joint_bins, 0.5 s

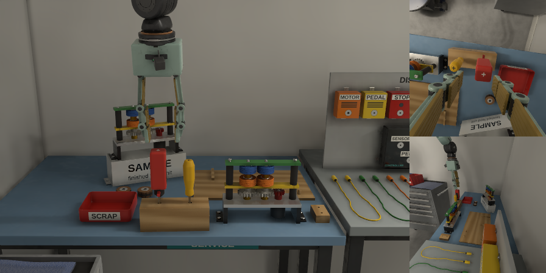R joints -31 47 94 -9 37 -113, 777 403 246, 8 -6 -99, 49 87 -1, 66. Torso joints 328. Camera -236 840 563, 84 -47 -29, -49 -87 0

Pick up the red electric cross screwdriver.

132 133 117 150 141 101 95 128
